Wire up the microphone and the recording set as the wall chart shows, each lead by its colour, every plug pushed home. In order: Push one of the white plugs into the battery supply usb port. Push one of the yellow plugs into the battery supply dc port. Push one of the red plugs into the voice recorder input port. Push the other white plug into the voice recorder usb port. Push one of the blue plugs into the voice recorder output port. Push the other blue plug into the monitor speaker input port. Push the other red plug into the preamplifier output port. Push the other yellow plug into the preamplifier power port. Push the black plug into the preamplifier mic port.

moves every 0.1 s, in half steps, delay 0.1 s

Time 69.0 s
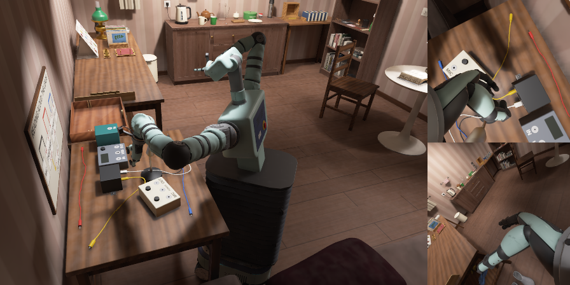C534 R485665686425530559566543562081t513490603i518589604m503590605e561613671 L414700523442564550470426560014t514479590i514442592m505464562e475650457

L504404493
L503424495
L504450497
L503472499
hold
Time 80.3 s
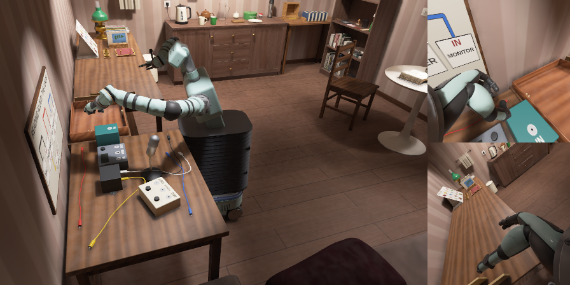C534 R385691767408536515530540587081t513490603i518589604m503590605e434660808 L356690597490582556597495525014t514479590i514442592m505464562e457668570

hold
hold
hold
L489506499
L473516496
L449530490
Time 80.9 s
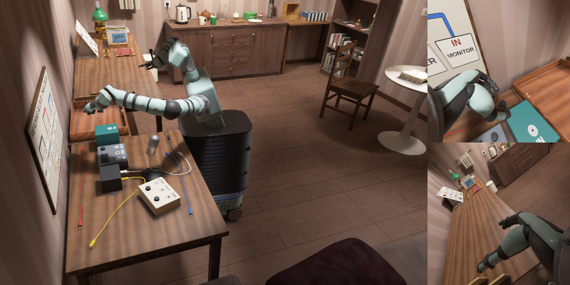C534 R385691767408536515529540587081t513490603i518589604m503590605e434660808 L355691597490582556597495525014t514479590i514442592m505464562e455668571

L430544487
L424552487
L428554488
L445560488
L467564490
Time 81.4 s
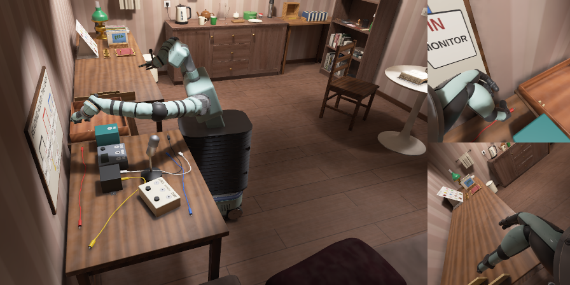C534 R384691767408536515530540587081t513490603i518589604m503590605e434660808 L337704593491582557597494524014t514479590i514442592m505464562e437676579

L486566493
L496568494
L499568493499498502500
L501568494
L501566494
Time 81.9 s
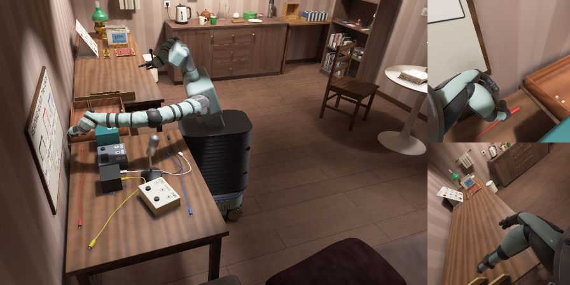C534 R385691767408536515529540587081t513490603i518589604m503590605e434660808 L331723591489582556597495525014t514479590i514442592m505464562e432687581

L500558496
L501542498
L504526497
L503512499
hold
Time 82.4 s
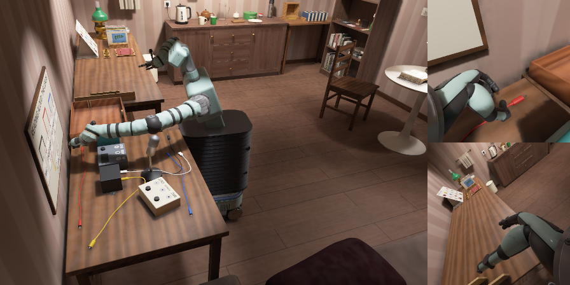C534 R385691767408536515530540587081t513490603i518589604m503590605e434660808 L331738589489582556597495525014t514479590i514442592m505464562e431695581

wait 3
L504496502
hold
hold
L501504512
L498514521498500499500
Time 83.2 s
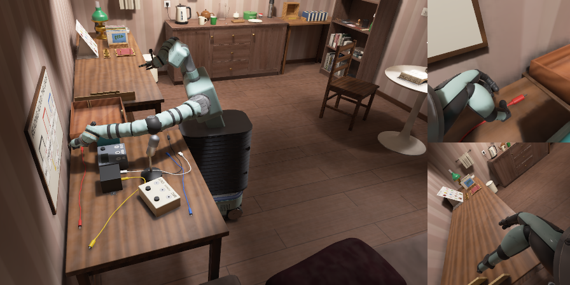C534 R385691767408536515530540587081t513490603i518589604m503590605e434660808 L331738589489582556597496525014t514479590i514442592m505464562e431695581

L493526532499500497500
L490534538499500497500
L493536532
L497532523t500498500i500503500
L500524513t501496500i501505500
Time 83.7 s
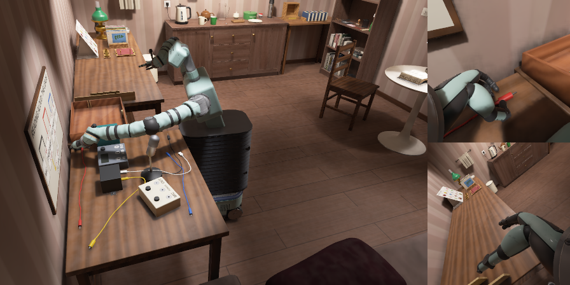C534 R384691767408536515530540587081t513490603i518589604m503590605e434660808 L328747598491583556597494525014t514479590i514442592m505464562e428699584

L502514505
L503506504t501497500i501505500
Lt500498500i500505500
Lt500498500
Lt500498500i500504500
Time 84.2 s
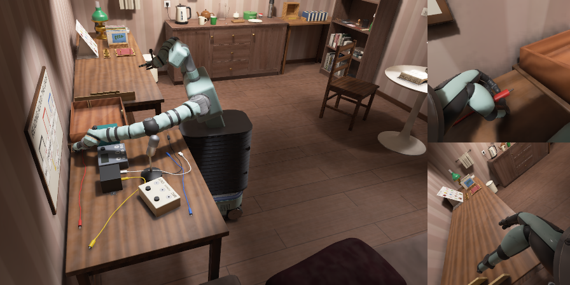C534 R385691767408536515529540587081t513490603i518589604m503590605e434660808 L328750599490583556597495525006t515475590i515449591m505464562e427701585

Lt500497500i501504501
Lt499502500i500504501
Lt500497499i500502499
Lt501489494i502509494m500500498
Lt502481489i503514489m500500497
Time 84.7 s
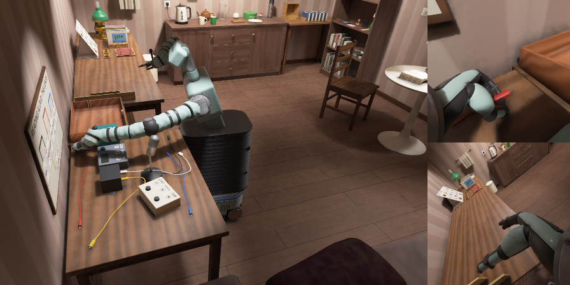C534 R385691767408536515530540587081t513490603i518589604m503590605e434660808 L328750599490583556597494525003t515474590i516453591m505464562e427701586

Lt503480488i503516488
Lt502480489i502517488m500500497
Lt503480489
L504498500i504518487m500500497
L504498500
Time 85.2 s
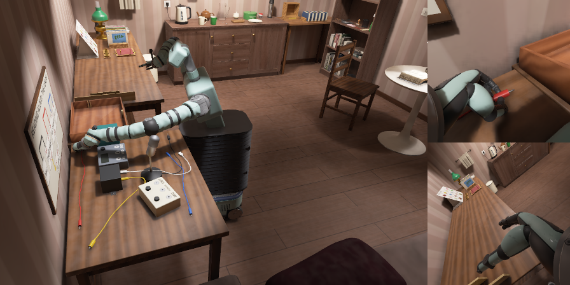C534 R385691767408536515530540587081t513490603i518589604m503590605e434660808 L328750599490583556597494525001t514471590i516453591m505463557e427701585

L505490498498500499500
L505476498496500498500m500500498
L507456499496500498500t504483490i504517488m500500498
L511440496494502499500t503487493i503513491m500500498
L514430494489502499500t502491496i502510494m500500498
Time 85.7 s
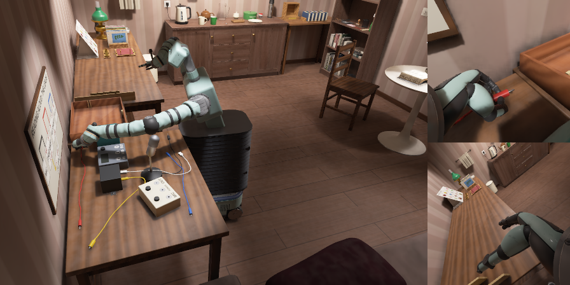C534 R384691767408536515530540587081t513490603i518589604m503590605e434660808 L329744598491584553597494525001t514471590i515453591m505463554e428697584

L518424491483502498500t502492497i502509495m500499498
L524420487475504496500t502490495i502511493e511436496
L530420484469504496500t503487494i502513491
L535422479465504494500t503485493i502514490
L540426478463504493500t503483491i503516488
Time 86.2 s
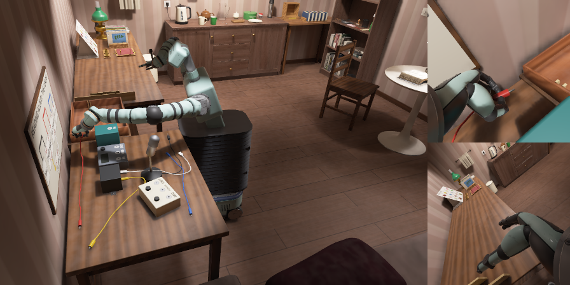C534 R385691767408536515530540587081t513490603i518589604m503590605e434660808 L334724594495594533597497523002t515472590i516453591m505462552e433681581

L546434476462504495500t503482490i504517487
L549442473462504495500t503481489i505518486
L553450471463504493500
L555456471463504493500
L555464470463504493500
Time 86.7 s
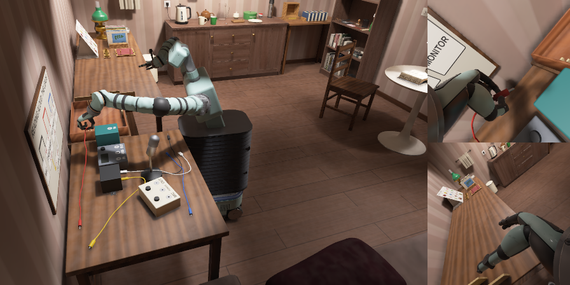C534 R385691767408536515530540587081t513490603i518589604m503590605e434660808 L348709585500600499598500521001t515471590i515453591m505462552e443668578

L558472469462504492500
L559478471462504492500
L559486471463504493500e537484489
L557492471463504493500e535490488
L558498473462504492500
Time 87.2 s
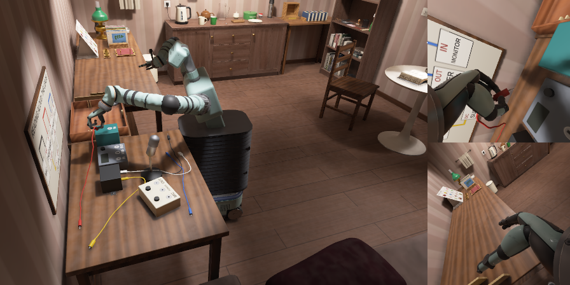C534 R385691767408536515530540587081t513490603i518589604m503590605e434660808 L363703575504593463599502517001t515471590i515453591m505462552e455663573

L555506474463504493500
L552514477463504493500
L550520480462504495500
L547526481462504495500
L542530483463504493500
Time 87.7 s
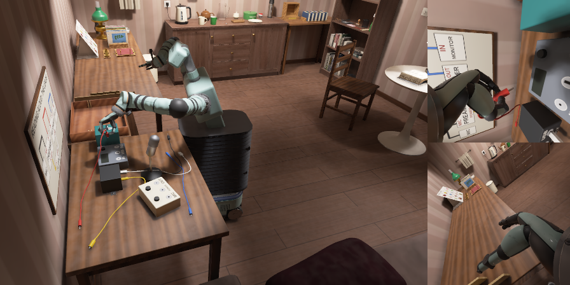C534 R385691767408536515530540587081t513490603i518589604m503590605e434660808 L378706568506574433599502512001t515471590i515453591m505462552e465665569

L538536487463502493500
L531542491465502494500
L525548495469502496500
L519550498475502496500
L516546499479502496500t502484491i504517487
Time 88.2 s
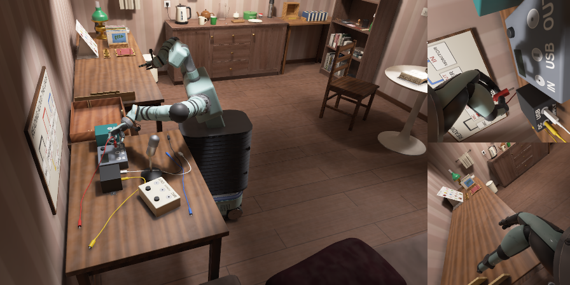C534 R385691767408536515530540587081t513490603i518589604m503590605e434660808 L386718564507548413600500509001t515471590i516453591m505462552e466669567

L512534499486502497500t502484492i504516488e478508504
L506522501t502486493i504514490e481502506
L504508502498500499500t501488494i503513491
L502500501t501493497i502509494
hold
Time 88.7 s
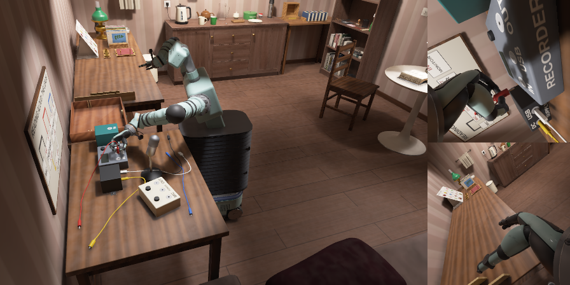C534 R385691767408536515530540587081t513490603i518589604m503590605e434660808 L388725564507540409600499507001t515471590i516453591m505462552e462671567

hold
hold
hold
hold
hold
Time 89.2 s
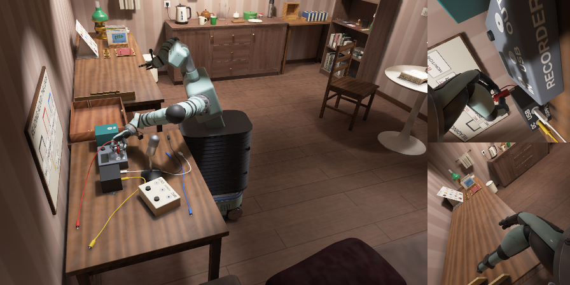C534 R385691767408536515530540587081t513490603i518589604m503590605e434660808 L388725564507540409600499507002t515472590i516453591m505462552e462671567

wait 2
L502502501504500502500
L500508500506500501500
L501508498508500502500
L500508500508500502500
L500508500
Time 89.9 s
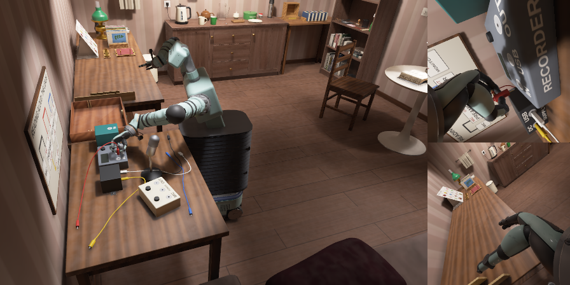C534 R385691767408536515530540587081t513490603i518589604m503590605e434660808 L388727564507544410600500507002t515472590i516453591m505462552e462672567

L502508501502500501500
L502506501
L502506501
L502506501
L502504501
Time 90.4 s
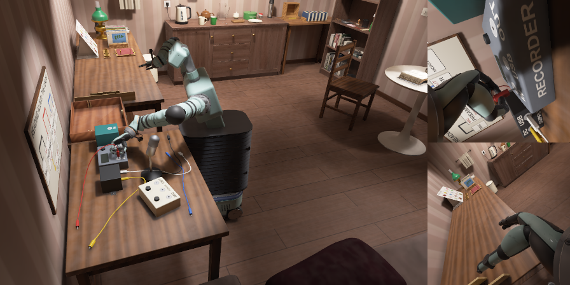C534 R385691767408536515530540587081t513490603i518589604m503590605e434660808 L387730564507546411600500508002t515472590i516453591m505462552e461672567

L503502499
L503500499t501491496i502510493
Lt501488495i502512492
Lt502486494i503514490
Lt502485492i502516488
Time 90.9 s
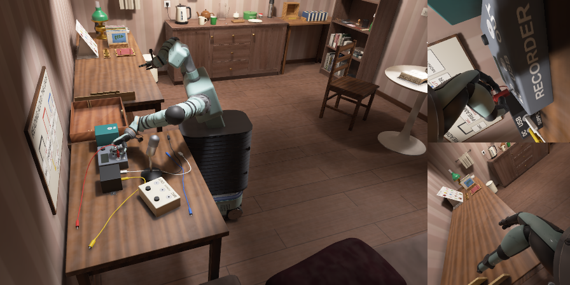C534 R385691767408536515530540587081t513490603i518589604m503590605e434660808 L387731564506546411600500507002t515472590i517453591m505462552e461673567

Lt503483491i503517486
Lt503481489i504518485
Lt503481490
Lt503485493i504515489
Lt502489496i503512492m500499499
L503504499t502492497i502509494
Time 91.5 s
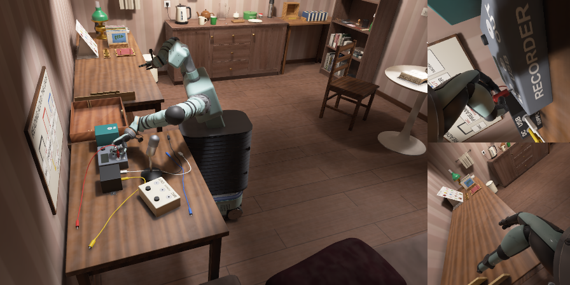C534 R385691767408536515530540587081t513490603i518589604m503590605e434660808 L387731564507546411600500507002t515472590i515453591m505462552e461673567

L504510500t502490496i503511492
L504514500t502488495i503513491m500500501
L504514500t502486493i503515489m500501501
L504518500t503484492i504516488
L504522500t504482491i504518486
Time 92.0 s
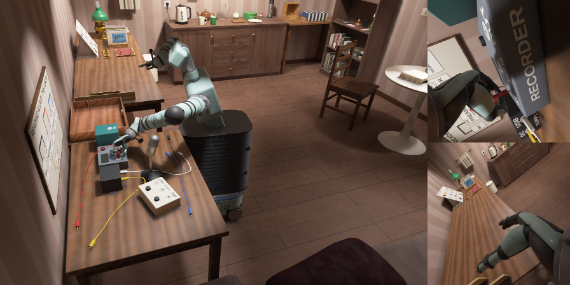C534 R385691768408536515530540587081t513490603i518589604m503590605e434660808 L387733564506545411600501507002t514472590i515452591m505462552e460673567

L504522500i505519485
L506522501t504481489i504519487
L507518499
hold
hold
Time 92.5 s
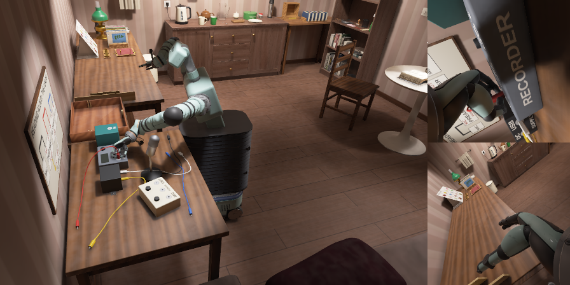C534 R385691767408536515530540587081t513490603i518589604m503590605e434660808 L387736564506545411600501507001t512471590i515452592m505462552e459675567

L504506500
L504496500
L503488499
L503486499
Lt504483490i504518487
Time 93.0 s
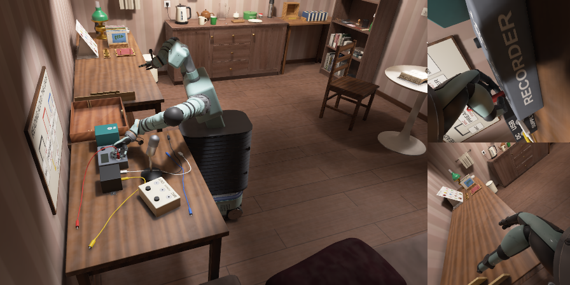C534 R384691767408536515530540587081t513490603i518589604m503590605e434660808 L387735564507546411600500508001t513470590i516452592m505462552e459674567

Lt503483489i504518486
Lt502482488i504519486
hold
hold
L504496502
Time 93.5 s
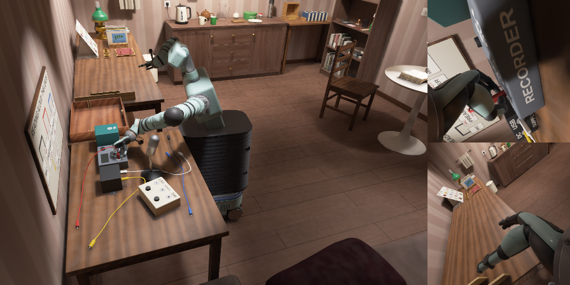C534 R384691767408536515529540587081t513490603i518589604m503590605e434660808 L387735564507546411600500508001t515471590i515452592m505462552e460674567

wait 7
Lt501483489i504518486
Lt501491495i502510494
Lt500501500i500501500
Li500499500
Lt500502500i499499500
Lt500502500i500498499
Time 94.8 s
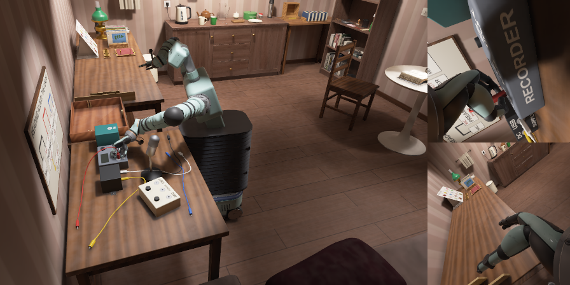C534 R385691767408536515530540587081t513490603i518589604m503590605e434660808 L388735564507546411600500508003t514472590i515450593m505462552e460674567

Lt500503500i500497499
Lt499508501i499491498m500501504
Lt500506501i499491499m500501505
Lt500504500i499495500m500500505
Lm500500505
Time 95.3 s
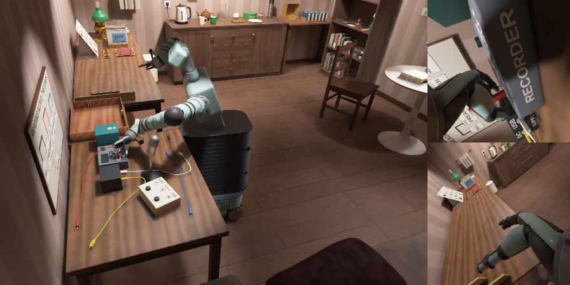C534 R385691767408536515530540587081t513490603i518589604m503590605e434660808 L388735564507546411600500507015t514479591i514441591m505463557e460674567

Lm500500505
hold
hold
Lm500500502
L500496504m500500502
L500492513
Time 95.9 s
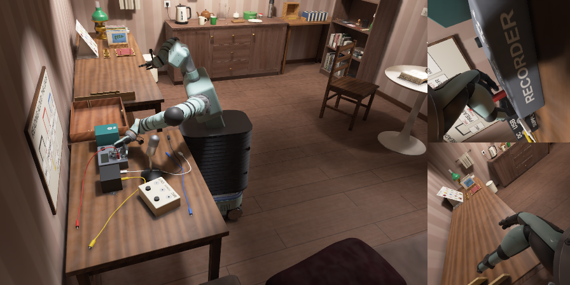C534 R385691767408536515530540587081t513490603i518589604m503590605e434660808 L388735564507546411600500507014t514479590i514441592m506464562e459674567

L500484527
L500474540t500501500
L500460549t500503500i500497500
L499442555
L506430555m500500499
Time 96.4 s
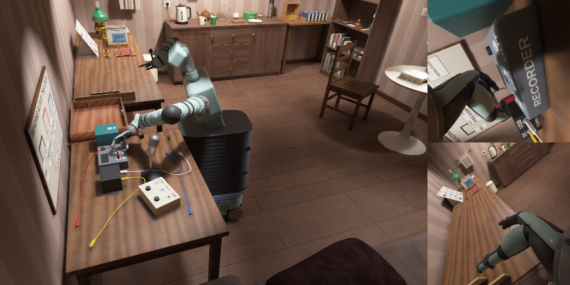C534 R385691767408536515530540587081t513490603i518589604m503590605e434660808 L387729572506546411600500507016t514480590i514441592m505463563e456672569

L513424551e491464518
L513436542
L513454529
L509474513
hold
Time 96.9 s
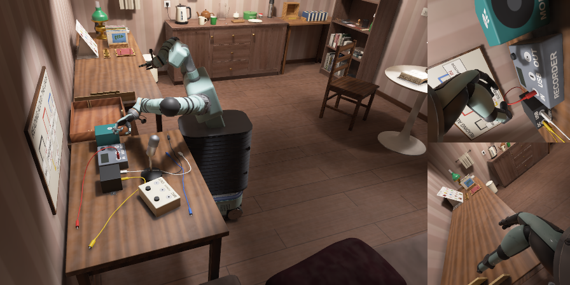C534 R385691767408536515530540587081t513490603i518589604m503590605e434660808 L389713585506546411600500507019t514482590i514438592m505463562e455665572

L502496501
hold
hold
R506488501e505488498 L504488500
R508470502499500502500e521454493 L504470500499500502500e503500495
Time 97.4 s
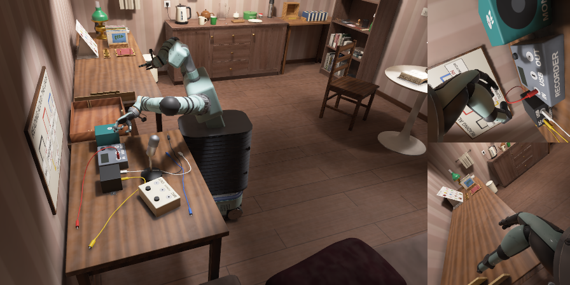C534 R385690767408536515530540587081t513490603i518589604m503590605e435659808 L390711585507546411600500507019t514482590i514438592m505463562e455664573

R511454501e537416485 L506452501e506496492
R511446501e547392474 L509446500501500503500e507486495
R506446501e551386465 L504450500e505484498
R502454501e549388455 L500458500e500488500
R497470501e538392445 L496472500499500497500e497496501
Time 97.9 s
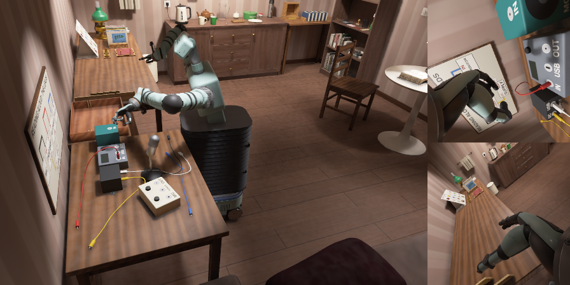C534 R386678767407535515529540587081t513490603i518589604m503590605e445637803 L390698585506546411600502508019t514482590i514438592m505463562e458661571

R496488500e530412441 L496490500e496512498
R498500499e517454457 L498502499e497520496
hold
R500498500501500498500
hold
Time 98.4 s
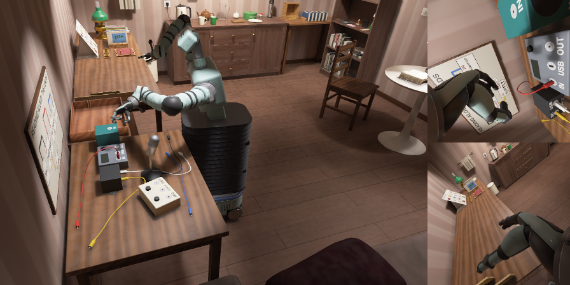C534 R385676767408536515529540587081t513490603i518589604m503590605e453619792 L389697585507546411600500508019t514482590i514438592m505463562e457662571

hold
B496497504
B485490515
L506494505500500500500 B472482527
R514492512 B463477535
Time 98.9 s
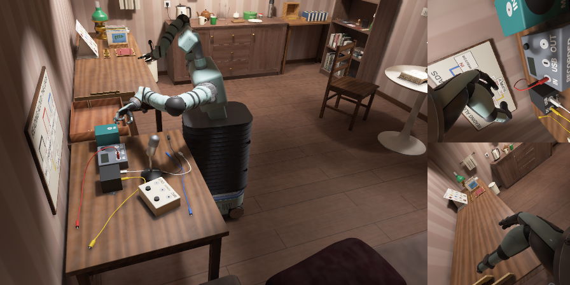C534 R386676766407536511526539589081t513490603i518589604m503590605e455619795 L399698584511546412599500512019t514482590i514438592m505463562e469662574

B461475537
B466478533
B476485523
B489493510
hold
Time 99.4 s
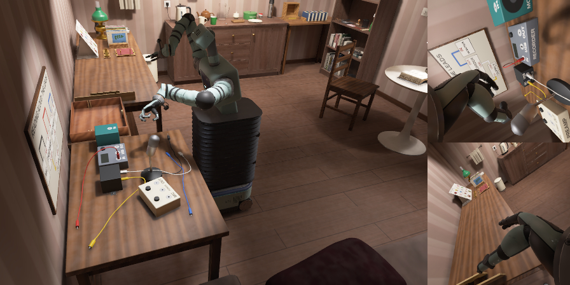C534 R395676769406535502517540590081t513490603i518589604m503590605e457619802 L426696590519545413598501522019t514482590i514438592m505463562e493662583

R496498491
hold
L511488505
hold
hold
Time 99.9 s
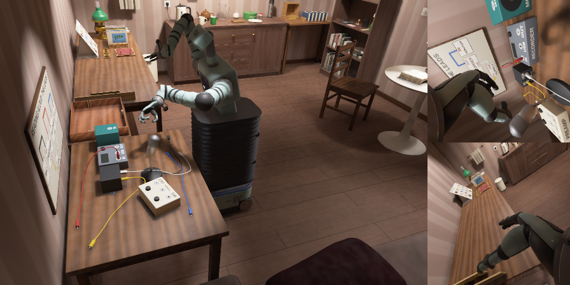C534 R394676768407536502517539590081t513490603i518589604m503590605e458619802 L425696588519546413598500522019t514482590i514438592m505463562e494662584

hold
hold
hold
L504496502
L502498501505496503500
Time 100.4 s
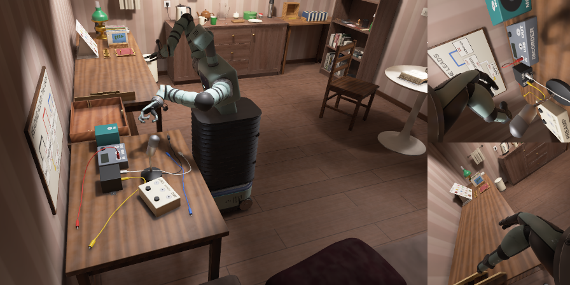C534 R394676768407536502517539590081t513490603i518589604m503590605e458619802 L424697588519546413598500522019t514482590i514438592m505463562e494662584

L497506501520490510500e496512500
L493516501537480516500e498528495
L492524498554470522500e501538494
L492526498568460530500e506546492
L493524501576452531500e508550493
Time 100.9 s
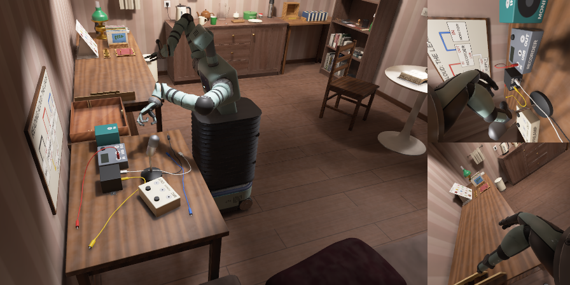C534 R394676768407536502517539590081t513490603i518589604m503590605e458619802 L423703589525575438591503541019t514482590i514438592m505463562e494667583

L495520502579448530500e513550493
L498510499575448529500e517546493
L499502497564454523500e516542495
L500496496546466516500e513532497
L502494496527480509500
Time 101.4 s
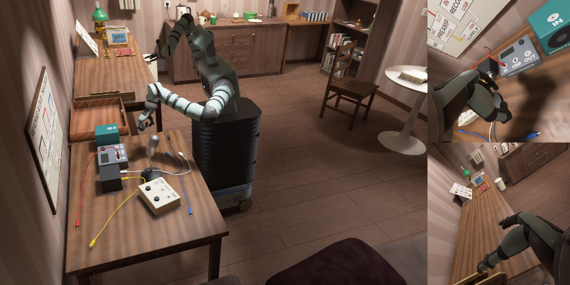C534 R394676768407536502517539590081t513490603i518589604m503590605e458619802 L421707591514598511564483575019t514482590i514438592m505463562e498679581

hold
hold
hold
L513504502502502505500
L527512500506502510500
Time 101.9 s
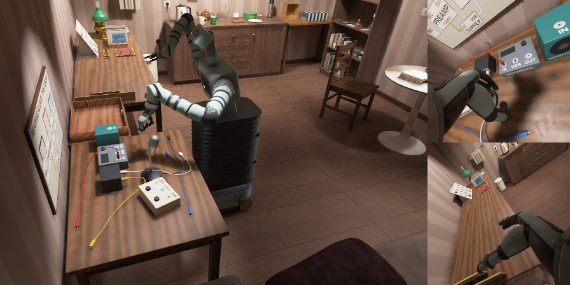C534 R394676768407536502517539590081t513490603i518589604m503590605e458619802 L421707591510598520561478577019t514482590i514438592m505463562e500681580

L547522496511504514500e571520488
L561532495514506521500
L568538494516506526500
L572540496516508526500e620510506
L572542498517510524500e614538517
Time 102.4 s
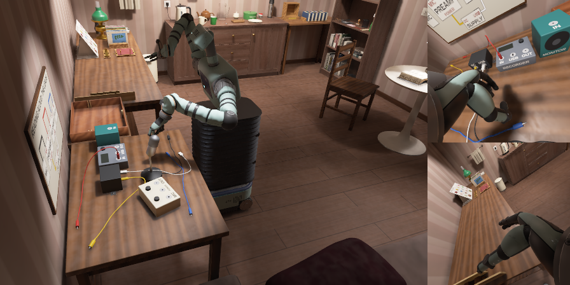C534 R394676768407536502517539590081t513490603i518589604m503590605e458619802 L435716590492595531568482571019t514482590i514438592m505463562e523683578

L571544497519508525500e610580530
L572544494519508525500e600604546
L573544492517506524500e592608562
L572544494515506523500
L569542496515506523500
